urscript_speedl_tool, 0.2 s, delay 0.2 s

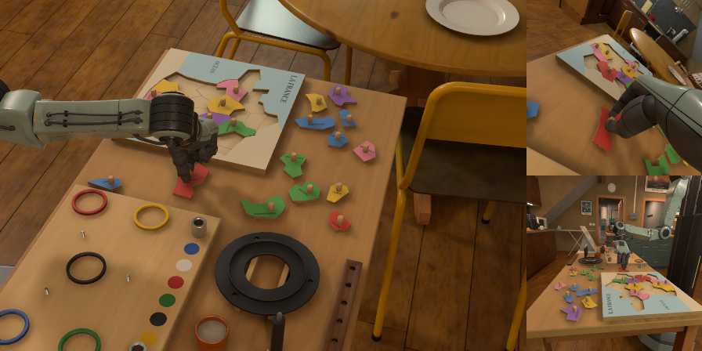R -107 990 1066, 0 100 0, 25 0 97, 0, tips 19 41 149, 22 69 151, 8 52 89, -14 48 80. Base. Camera 1019, 3 68 73, 100 -4 0

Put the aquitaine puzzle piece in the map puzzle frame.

speedl(in_tool([-0.003, 0.003, -0.062, 0.00, 0.00, 0.04]), a=5)
rq_move(255)
set_thumb([0.000, 0.027, -0.008])
set_index([0.005, -0.024, -0.008])
set_middle([0.000, 0.003, -0.017])
set_ring([0.000, 0.000, -0.015])
set_base([0.000, 0.000, 0.00])
